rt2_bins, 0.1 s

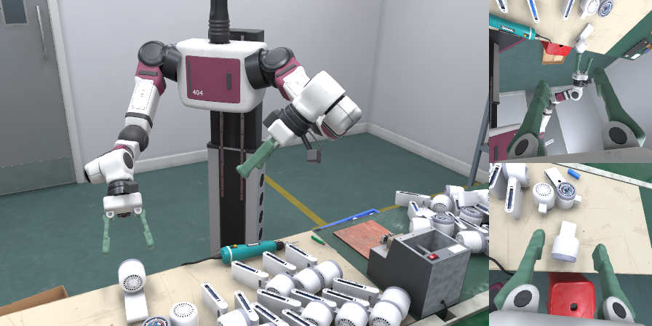R 629 0 132, 59 44 -68, 61 -80 1, 82. L 538 269 339, 12 -62 -77, 98 -3 18, 74. Camera 1345 525 710, -87 -30 -40, -32 95 1

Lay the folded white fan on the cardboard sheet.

0 125 126 139 128 128 128 45 128 128 128 128 128 128 67
